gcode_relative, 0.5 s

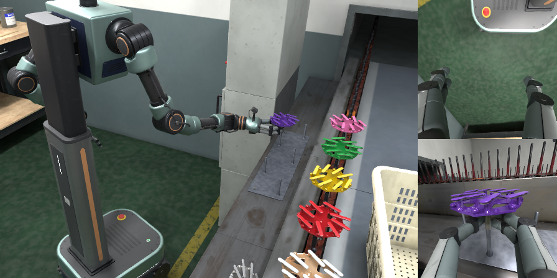R 580 -531 920, 56 -83 0, -83 -56 0, 8, tips 0 -12 145, 12 13 146, -12 13 146. L 99 302 619, 10 7 -99, -99 3 -10, 126, tips 0 75 146, 12 -74 147, -12 -74 147. Base. Camera -669 -1292 1714, 62 59 -52, 70 -72 3

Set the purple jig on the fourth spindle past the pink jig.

T1 G91 G1 X0.9 Y-45.3 Z79.1 A0.2 B0.1 C-1.2 S0.0
